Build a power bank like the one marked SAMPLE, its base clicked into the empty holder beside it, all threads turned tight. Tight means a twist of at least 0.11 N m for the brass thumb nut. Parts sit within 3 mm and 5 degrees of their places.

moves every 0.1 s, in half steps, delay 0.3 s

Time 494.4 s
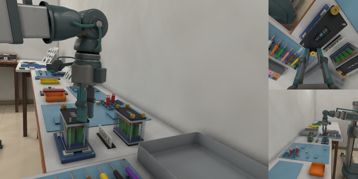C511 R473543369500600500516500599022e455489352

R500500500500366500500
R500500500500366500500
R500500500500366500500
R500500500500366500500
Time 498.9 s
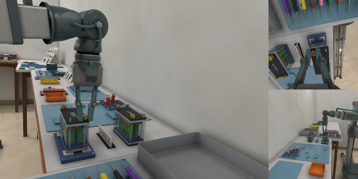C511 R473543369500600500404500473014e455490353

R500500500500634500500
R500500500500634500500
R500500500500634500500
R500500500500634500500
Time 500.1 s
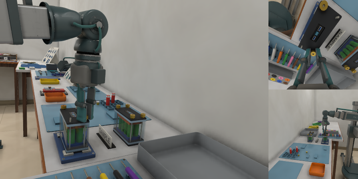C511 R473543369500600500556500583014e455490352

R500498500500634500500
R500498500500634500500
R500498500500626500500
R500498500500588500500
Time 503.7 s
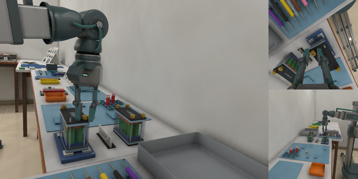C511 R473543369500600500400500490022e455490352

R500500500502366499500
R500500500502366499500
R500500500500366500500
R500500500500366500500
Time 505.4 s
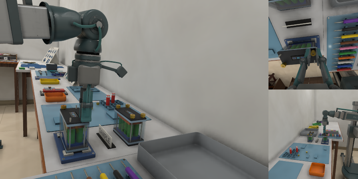C511 R473543369500600500543500410015e455490352

R500500500500546500500
R500500500500588500500
R500500500500618500500
R500500500500630500500
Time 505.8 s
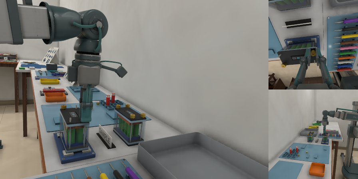C511 R473543369500600500542500409014e455490352

R500500500500634500500
R500500500500634500500
R500500500500634500500
R500500500500632500500
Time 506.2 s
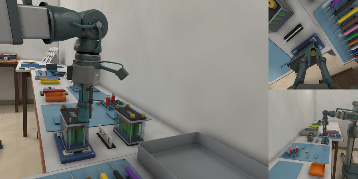C511 R473543369500600500481500402014e455490352

R500500500500632500500
R500500500500634500500
R500500500500634500500
R500500500500634500500
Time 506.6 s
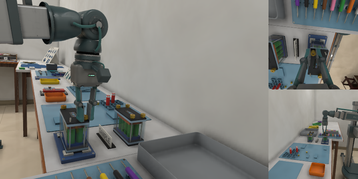C511 R473543369500600500416500446014e454490352

R500500500500634500500
R500500500500634500500
R500500500500634500500
R500498500500632500500
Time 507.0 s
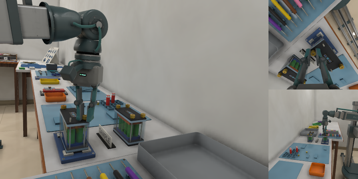C511 R473543369500600500403500524014e454490352

R500498500500632500500
R500498500500634500500
R500498500500634500500
R500498500500634500500
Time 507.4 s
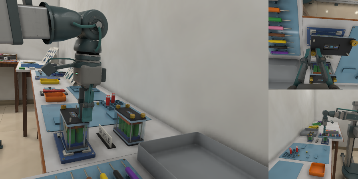C511 R473543369500600500451500587014e454490353

R500498500500634500500
R500498500500634500500
R500498500500634500500
R500498500500632500500
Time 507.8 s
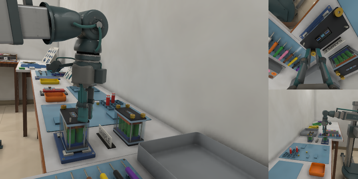C511 R473543369500600500529500596014e455490353

R500498500500632500500
R500498500500634500500
R500498500500634500500
R500498500500626500500
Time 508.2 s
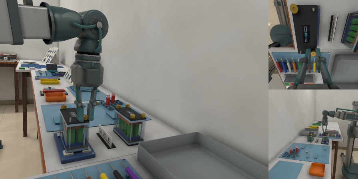C511 R473543369500600500590500544014e455490353

R500498500500588500500
R500498500500546500500
hold
hold
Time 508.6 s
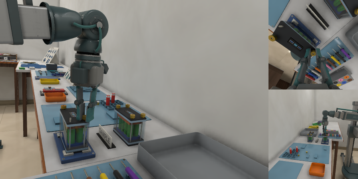C511 R473544369500600500594500467014e455490352

hold
hold
hold
hold
R500496500
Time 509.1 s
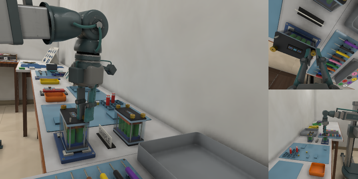C511 R473544369500600500586500448014e455490352

hold
hold
R500496500500500500510
R500496500500500500508
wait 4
R500500500500476500500
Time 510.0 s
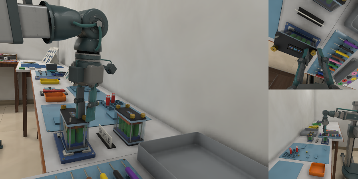C511 R473543369500600500586500448023e455489352

R500500500500434500500
R500500500500398500500
R500500500500380500500
R500500500500374500500
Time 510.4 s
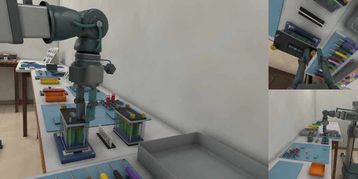C511 R473543369500600500589500455022e455489352

R500500500500372500500
R500500500500370500500
R500500500500370500500
R500500500500372500500
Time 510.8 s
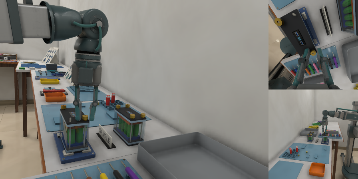C511 R473543369500600500597500525022e455489352

R500500500500372500500
R500500500500372500500
R500500500500372500500
R500500500500372500500
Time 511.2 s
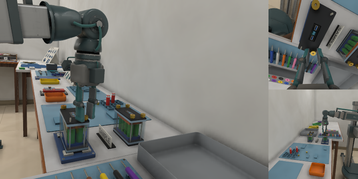C511 R473543369500600500551500586022e455489353

R500500500500372500500
R500500500500370500500
R500500500500370500500
R500500500500372500500
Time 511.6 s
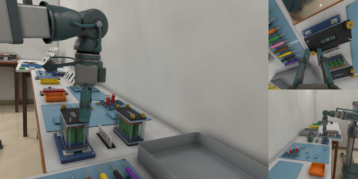C511 R473543369500600500475500597022e455489353

R500500500500372500500
R500500500500372500500
R500500500500372500500
R500500500500372500500
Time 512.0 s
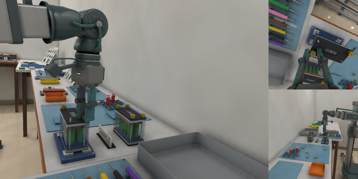C511 R473543369500600500414500551022e455489352

R500500500500372500500
R500500500500370500500
R500500500500370500500
R500500500500372500500
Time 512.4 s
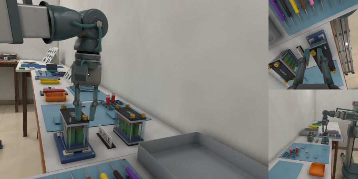C511 R473543369500600500403500476022e455489352

R500500500500372500500
R500500500500372500500
R500500500500372500500
R498500501500394500500
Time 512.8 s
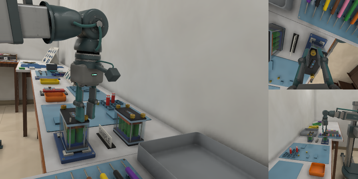C511 R473543369500600500449500414022e455489352

R498500501500436500500
hold
hold
hold
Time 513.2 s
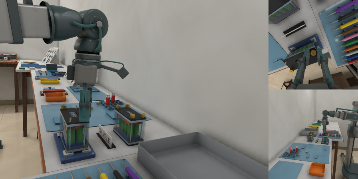C511 R473543369500600500517500401022e455489353

hold
hold
hold
R502502499
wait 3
R500500500500500500489
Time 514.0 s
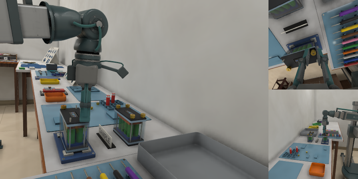C511 R473543369500600500523500403022e455489353

hold
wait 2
R500500500500508500500
R500500500500546500500
R500500500500588500496
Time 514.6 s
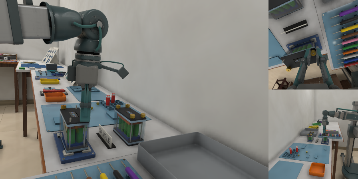C511 R473543369500600500523500403014e455489353

R500500500500620500500
R500500500500632500500
R500500500500634500500
R500500500500636500500
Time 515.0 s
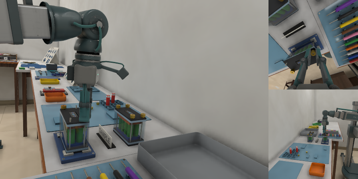C511 R473543369500600500499500400014e455489352

R500500500500636500500
R500500500500636500500
R500500500500634500500
R500500500500634500500
